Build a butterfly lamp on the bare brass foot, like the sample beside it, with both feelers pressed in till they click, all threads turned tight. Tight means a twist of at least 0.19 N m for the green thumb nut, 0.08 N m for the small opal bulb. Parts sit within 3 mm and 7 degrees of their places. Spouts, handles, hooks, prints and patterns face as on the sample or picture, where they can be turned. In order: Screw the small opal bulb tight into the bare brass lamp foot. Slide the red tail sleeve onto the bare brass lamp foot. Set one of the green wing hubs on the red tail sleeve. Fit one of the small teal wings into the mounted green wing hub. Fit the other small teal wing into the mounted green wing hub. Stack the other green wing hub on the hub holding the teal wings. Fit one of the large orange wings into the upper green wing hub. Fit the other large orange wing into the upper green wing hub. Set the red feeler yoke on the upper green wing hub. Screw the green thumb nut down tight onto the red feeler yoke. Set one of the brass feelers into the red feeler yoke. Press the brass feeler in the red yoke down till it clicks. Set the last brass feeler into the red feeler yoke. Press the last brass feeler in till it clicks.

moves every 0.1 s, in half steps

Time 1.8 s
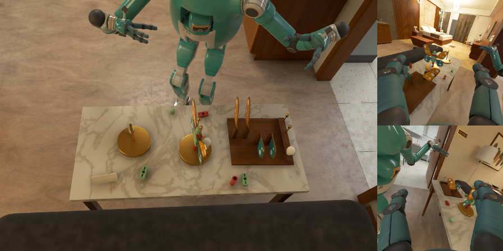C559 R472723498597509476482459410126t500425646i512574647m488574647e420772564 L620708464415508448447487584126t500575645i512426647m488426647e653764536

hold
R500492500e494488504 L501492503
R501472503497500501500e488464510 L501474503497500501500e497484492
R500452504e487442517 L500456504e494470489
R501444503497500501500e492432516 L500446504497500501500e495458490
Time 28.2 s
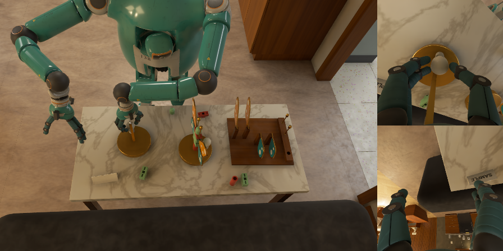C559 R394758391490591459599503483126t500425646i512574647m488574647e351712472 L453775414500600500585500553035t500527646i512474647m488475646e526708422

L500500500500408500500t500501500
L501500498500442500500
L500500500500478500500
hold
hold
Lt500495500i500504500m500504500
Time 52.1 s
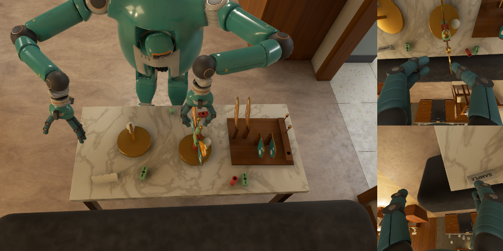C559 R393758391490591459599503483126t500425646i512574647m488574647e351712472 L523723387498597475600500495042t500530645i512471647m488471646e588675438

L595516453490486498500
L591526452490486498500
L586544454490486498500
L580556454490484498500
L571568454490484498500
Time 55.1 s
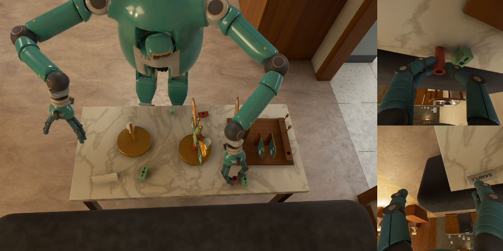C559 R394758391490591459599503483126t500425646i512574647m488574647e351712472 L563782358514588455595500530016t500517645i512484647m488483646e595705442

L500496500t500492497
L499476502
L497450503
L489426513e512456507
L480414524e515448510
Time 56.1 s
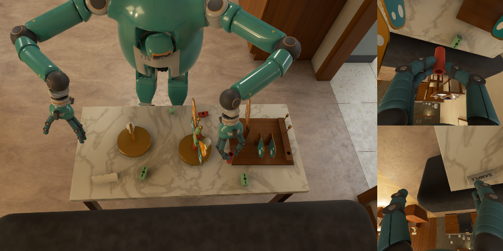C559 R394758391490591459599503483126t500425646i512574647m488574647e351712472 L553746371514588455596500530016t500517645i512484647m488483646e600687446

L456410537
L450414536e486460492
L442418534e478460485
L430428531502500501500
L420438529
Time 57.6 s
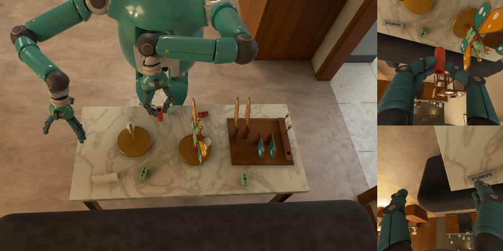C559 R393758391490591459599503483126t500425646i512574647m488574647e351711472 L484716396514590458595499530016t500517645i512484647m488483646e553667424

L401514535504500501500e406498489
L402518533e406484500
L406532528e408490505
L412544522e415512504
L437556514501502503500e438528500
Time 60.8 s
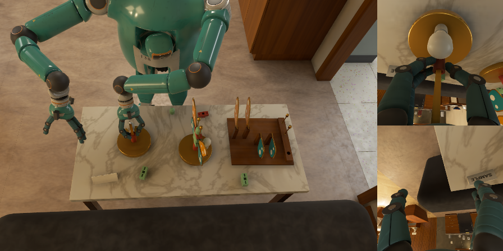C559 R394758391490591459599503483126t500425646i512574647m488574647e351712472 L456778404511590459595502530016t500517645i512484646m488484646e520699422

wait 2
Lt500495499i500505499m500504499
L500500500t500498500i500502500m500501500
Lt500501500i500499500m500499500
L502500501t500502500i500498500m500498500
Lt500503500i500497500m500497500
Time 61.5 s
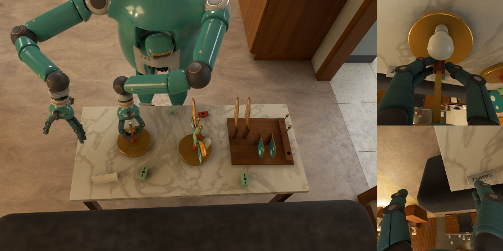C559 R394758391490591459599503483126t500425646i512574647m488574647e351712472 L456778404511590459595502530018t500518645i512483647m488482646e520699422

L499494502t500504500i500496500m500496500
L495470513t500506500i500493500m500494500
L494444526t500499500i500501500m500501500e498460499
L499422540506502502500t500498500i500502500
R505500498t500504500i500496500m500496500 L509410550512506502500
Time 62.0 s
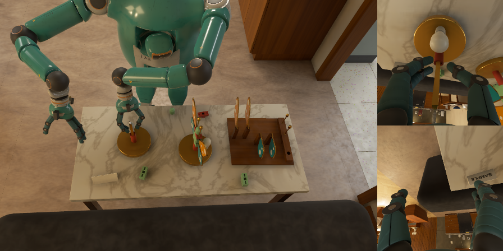C559 R393758391490591459599503483126t500425646i512574647m488574647e351711472 L456767409510591460596502529024t500521645i512480647m488480646e521692422

R528502487t500512500i500488500m500488500 L534416552516506504500
R556502477 L559426546516506504500
R584502466498502499500t500510499i500490499m500490499 L580434531516506504500
R599502461t500507500i500489500m500489500 L593436514516506502500
R604502458498502499500t500506500i500489500m500489500 L597440499518506503500
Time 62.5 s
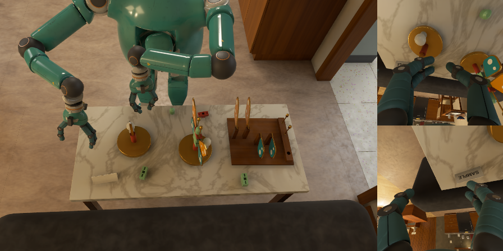C559 R410759384490590458598502482101t500440646i512558647m488558647e362717459 L472747420505596472597502524022t500520645i512481646m488481646e542681420

R604502458498504499500t500506500i500488500m500488500 L597444486516506502500e617466519
R606504459t500506500i500489500m500489500 L598446478516506502500
R605504461498502499500t500507500i500488500m500488500 L598446473516506502500
R605502461496502499500t500508500i500488500m500488500 L599450471515504501500
R604506465496502499500t500509500i500488500m500488500 L599454470515504501500
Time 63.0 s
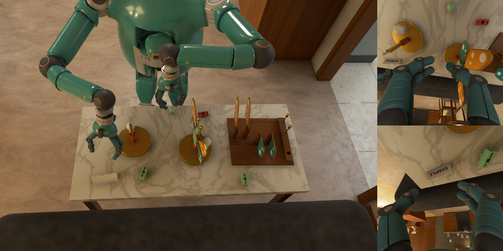C559 R438759373490590457598501479073t500450646i512540647m488540647e385720442 L498732414501599486598502519022t500520645i512481646m488481646e572675428

R604514469498502499500t500509500i500488500m500488500 L600460468515506501500
R604524474498504499500t500509500i500495500m500495500 L601464466515506501500
R600540480t500509500i500495500m500495500 L605474465513506501500
R590556489496502499500t500512500 L607484466513506501500e557496547
R566566495496502500500t500503499i500496499m500496499 L607496468513504501500e549500545
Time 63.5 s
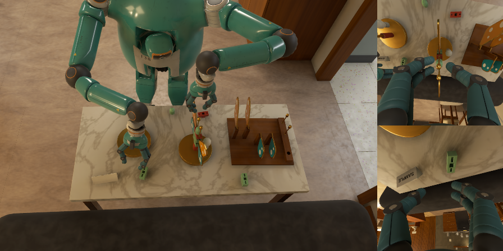C559 R462766366489589456597501477051t500462646i512530647m488530647e410723434 L523724406499600498599501514022t500520645i512481646m488481646e592673441

R539566500t500516496i500486497m500486497 L607506468513504501500e543506540
R517550500t500503500i500499500m500499500 L608520471513506501500e535512533
R504530500t500514497i500492498m500492498 L605530472513506501500e530514529
R500512500t500498501i500506501m500506501 L603536473511504500500
R497506501t500497501 L602542475511504498500
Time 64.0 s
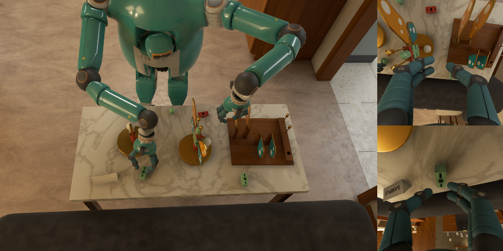C559 R470779366488588455597501476028t500477644i512522645m488522645e416727435 L554730398498599511600501510022t500520645i512481646m488481646e601677450

L599548476511506498500
L597552475511506500500
L597556475511504500500
L595560476511504500500
L590564479511504500500
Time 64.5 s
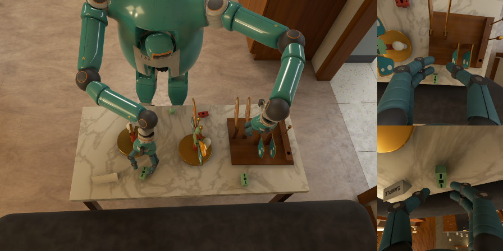C559 R470779366489588454597500476039t500471645i512527646m488527646e415727436 L581744391498597522600501506022t500520645i512481646m488481646e602684450

L580570481509506499500e485530477
L554574487507504498500e483530478
L531572493504502500500
L512554496503502499500
L503530499
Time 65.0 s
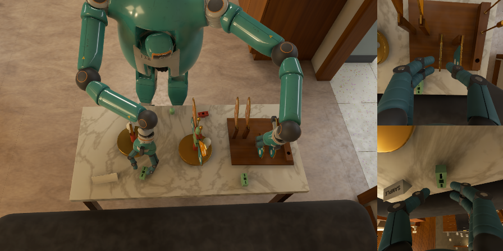C559 R470779366489588455597501476039t500471645i512527646m488527646e415727436 L594762388499596529600501503022t500520645i512481646m488481646e598693445

L499512497
hold
L500502500
hold
hold
hold
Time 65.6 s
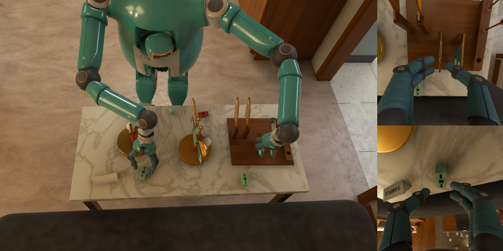C559 R470779366489588455597500476039t500471645i512527646m488527646e415727436 L594763388499596529600500502022t500520645i512481646m488481646e598693445

R504518500t500501500
R507534498t500504499i500497499m500497499
R506542500t500503500i500497500m500497500
R502536501i500499500m500499500
R500526500t500505499i500496500m500496500
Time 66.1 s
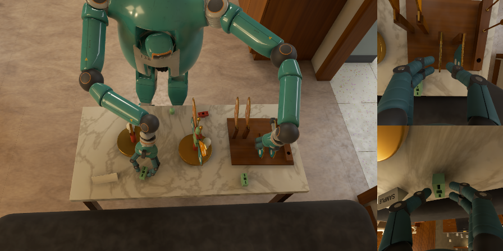C559 R471786366489588455597500477034t500474645i512525646m488525646e418730437 L594763388499596529600500502022t500520645i512481646m488481646e598693445

R498512499t500506501i500494501m500494501
R500504500t500510501i500489501m500489501
Rt500501500i500499500m500499500
Rt500507497i500494498m500494498
Rt500511495i500492496m500492496
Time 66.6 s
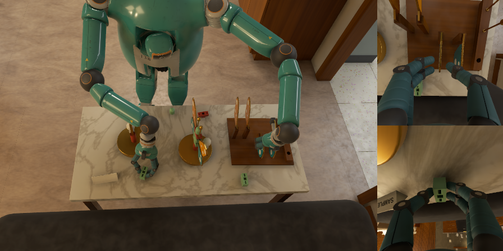C559 R471788366489588455597500477021t500481645i512519647m488519647e418731437 L594763388499596529600500502022t500520645i512481646m488481646e598693445

Rt500512496i500491497m500491497
R500494500i500491497m500491497
R500474500498504499500
R500450500498508499500
R499426502500516500500
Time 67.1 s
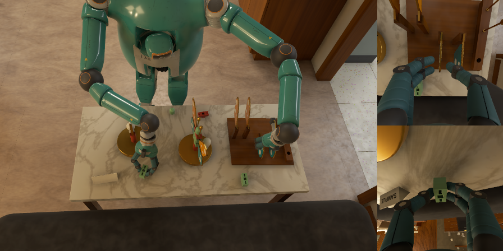C559 R471783366488588454597500474017t500483645i512517646m488517646e417729436 L594763388499596529600500502022t500520645i512481646m488481646e598693445

R498410506502524501500
R491402514502530501500
R482402525500534500500
R473404532500536500500
R469406537500536500500e487452482
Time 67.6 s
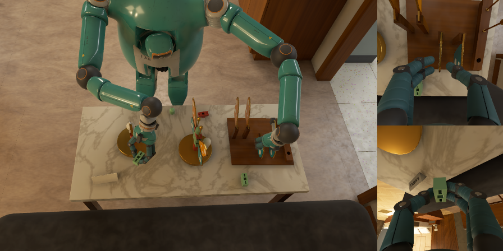C559 R467758371476588459586499448017t500483645i512517646m488517646e418720433 L594763388499596529600500502022t500520645i512481646m488481646e598693445

R470408538502536501500e483430478
R472408539502536501500e484416479
R476410540502536501500e483398483
R478416547500538500500e481382488
R483436562500538500500e480388497
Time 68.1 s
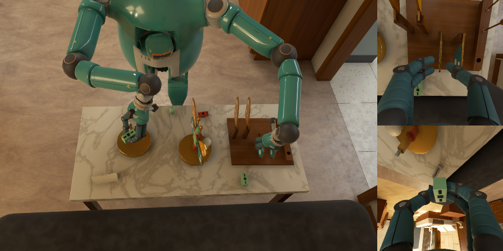C559 R459734382464588469564499423017t500483645i512517646m488517646e412696428 L594763388499596529600500502022t500520645i512481646m488481646e598693445

R490458577502538501500e486406503
R495486586502536501500e492430505
R499506581502536501500e498446506
R502534556502530501500e503466503
R501552530503522499500e507480503
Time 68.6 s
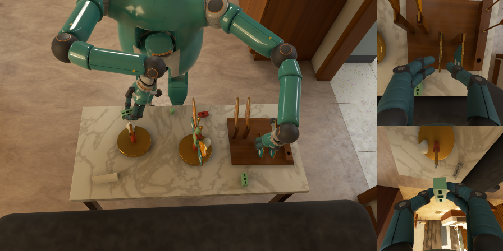C559 R458732402456588482537499407017t500483645i512517646m488517646e411679429 L594763388499596529600500502022t500520645i512481646m488481646e598693445

R500546511e506490502
R501526503500504500500e504492501
R502514501e504492500
R500506500e502488501
Re501484503
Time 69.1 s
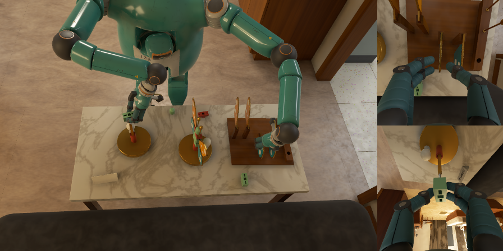C559 R458739404455588485532500405017t500483645i512517646m488517646e412676429 L594763388499596529600500502022t500520645i512481646m488481646e598693445

R500500500
Re501490503
hold
hold
hold
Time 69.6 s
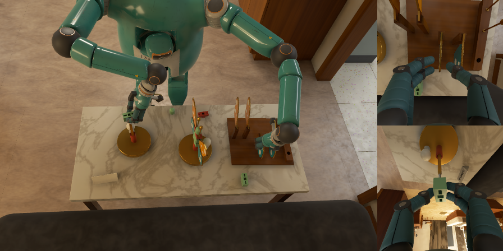C559 R458739404455588485532500405017t500483645i512517646m488517646e412674430 L594763388499596529600500502022t500520645i512481646m488481646e598693445

R498506499501500498500
R496510499e497492501
R494512498e501486503
R496512499e501490503
R498520499e500502500
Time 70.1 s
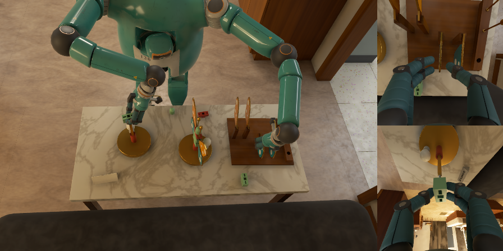C559 R457742403456588485532500405017t500483645i512517646m488517646e412672430 L594763388499596528600500502022t500520645i512481646m488481646e598693445

R500528500
R500532500
R501532498
R500538500
R500546500
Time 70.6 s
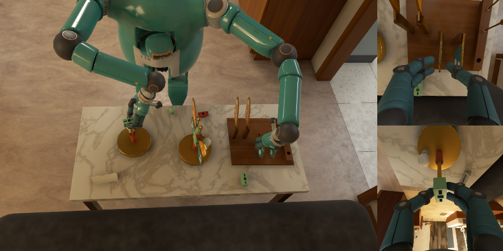C559 R456750403456588485532500405017t500483645i512517646m488517646e413677429 L594763388499596529600500502022t500520645i512481646m488481646e598693445

R500558500
R501566498
R501564498
R500554500
R498538499e506518500
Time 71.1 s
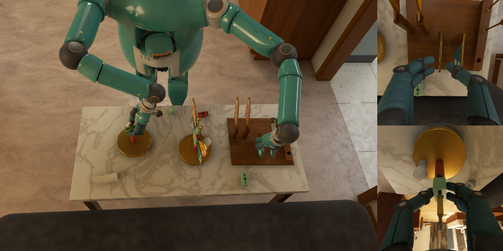C559 R456766403456588485532500405017t500483645i512517646m488517646e415687428 L594763388499596529600500502022t500520645i512481646m488481646e598693445

R500526500e506508500
R500512500
hold
hold
hold
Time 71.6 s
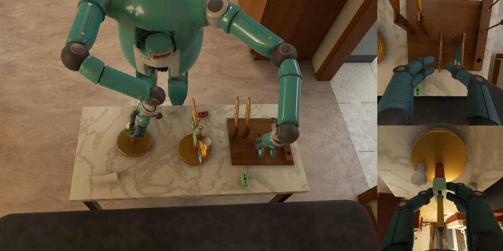C559 R456769403456588485532500405017t500483645i512517646m488517646e416688428 L594763388499596529600500502022t500520645i512481646m488481646e598693445

Rt500506498i500496499m500496499 L500518500t500499500
R501500498t500499500i500499500m500499500 L502536501t500495498i500504499m500503499
Rt500498500i500501500m500501500 L502542501t500497500i500503500m500503500
Rt500498500i500503500m500503500 L501536498t500498500m500502500
Rt500497500i500504500m500504500 L498526499t500493498i500505499m500505499
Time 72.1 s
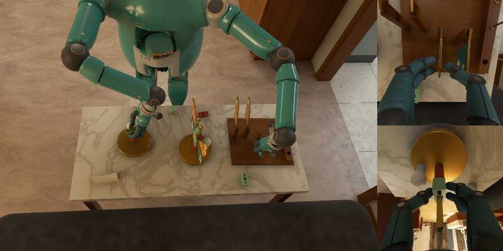C559 R457769403456588485532500405022t500480645i512519646m488519646e416688428 L594772388499596529600500502016t500517645i512484646m488484646e598697444

R502494501t500494500i500506500m500506500 L500512500t500496500i500504500m500504500
R513470505m500505500 Lt500497501i500504501
R522444509498500499500i500504500 Lt500499502i500503501m500503501
R513418505495498496500i500502501m500502501 L500500500t500497501i500505500m500503501
R493402497493496491500m500502501 Lt500495500i500506499m500504500
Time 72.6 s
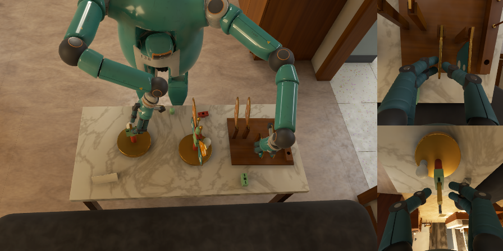C559 R459756404458589482533497406034t500474645i512525646m488525646e415682428 L594773388499596529600500502004t500511646i512490647m488489647e597698444

R461404491492496488500 Lt500495500i500506500m500505500
R431420491492498488500i500501500e409444530 L500498500t500499500i500501500m500505500
R406454494491498490500e391462538 L500492500m500502500
R392486502491498490500e381482547 L500482500t500492496i500506497m500504498
R388518508491498490500 L500466500t500485493i500511495m500508496
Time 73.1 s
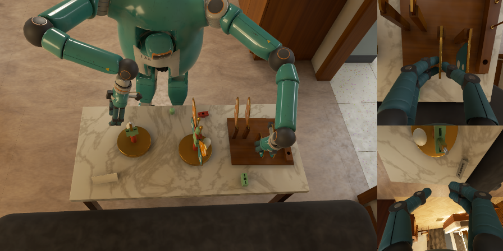C559 R438743403468591474534485407034t500474645i512526647m488525647e390670437 L594770388499596529600500502000t500509646i512492647m488492647e597697444

R389528509491498490500 L498446499499498502500t500481490i500515493m500511494
R390534513491498490500 L489434500499490502500t500483491m500512494
R390534518491496490500 L478428502500478500500
R390534520491496490500 L459420506500470500500t500484492e508456512
R390534520493498491500 L444418511500464500500
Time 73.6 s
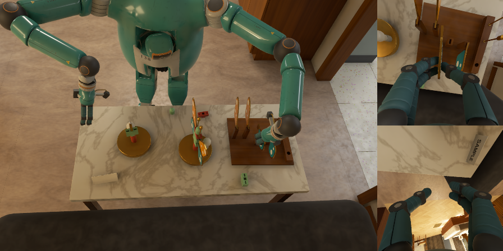C559 R409752407478591465535474410035t500474645i512526647m488525647e361674458 L588751389494596527598501520000t500508645i512492647m488492646e600689446

R390530520493498491500e427500607 L433420517500462500500
R394528519493498491500 L428428521500462500500
R410524517493498491500 L422434524500462500500
R431520512496498494500 L419440527500462500500
R461510506 L416444528502462501500
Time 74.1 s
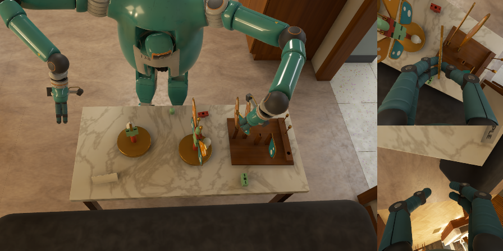C559 R386758412486591460535467412035t500474645i512526647m488525647e347675483 L567733395486596523585500552000t500508645i512492647m488492646e603680451

L414448529502460501500
L411452530500460500500e498474506
L409456531500462500500e495474502
L407460531500462500500e493478497
L405468530502462501500e487484489
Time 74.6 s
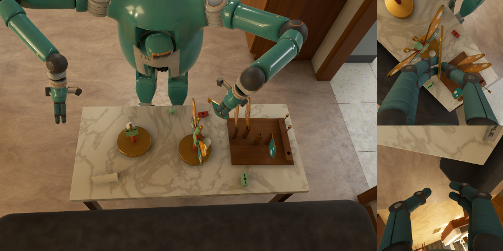C559 R385758412486591461535467412035t500474645i512526647m488525647e346675484 L542721404479596516562500579000t500508645i512492647m488492646e602674452

L404474527501460503500e482484485
L400480526499460502500
L399498523500462500500
L399514517500462500500
L401530511500460500500
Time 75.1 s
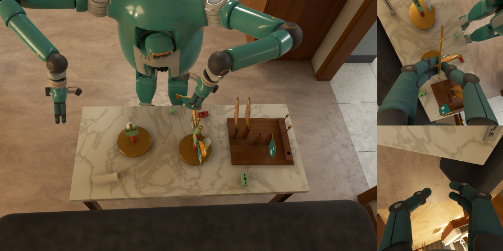C559 R385758412485591461535467412035t500474645i512526647m488525647e346675484 L518719409475596509534500594000t500508645i512492647m488492646e595671445

L407546507500460500500
L414560506500462500500e454508459
L419568503499462502500e453512461
L424572503499462502500
L428578502500460500500
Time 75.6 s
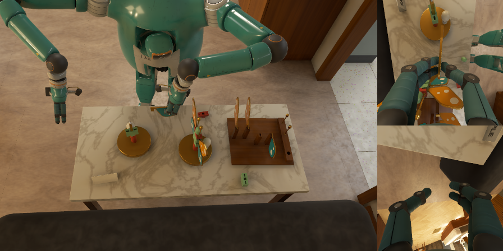C559 R385758412485591461535467412035t500474645i512526647m488525647e346675484 L493737411474597499495500600000t500508645i512492647m488492646e581674433

L433580502500460500500
L435578501500462500500
L443570497500470500500
L455562495499480502500
L471542493499490502500
